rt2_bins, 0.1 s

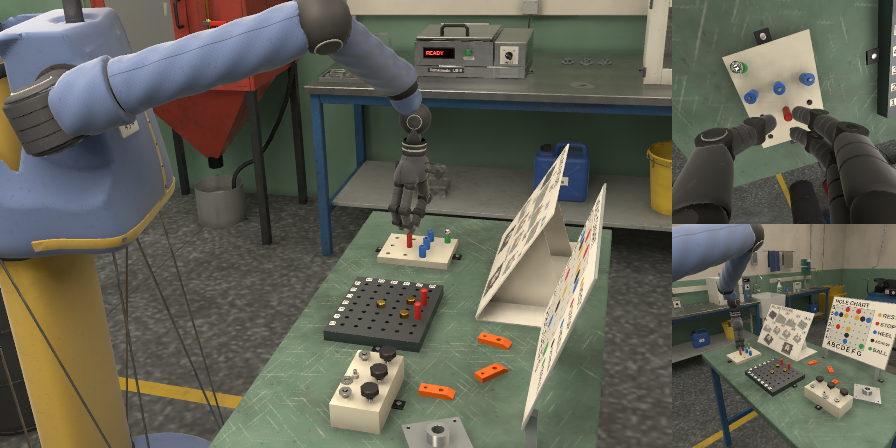R 754 187 84, -5 -7 -100, -51 -85 9, 18, tips 0 -21 176, 15 19 178, -15 19 178. Base. Camera 871 -1678 945, -15 90 -42, 99 14 -6

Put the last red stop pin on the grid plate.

0 127 128 125 127 128 128 224 128 128 128 128 128 128 128 128 128 128 128 128
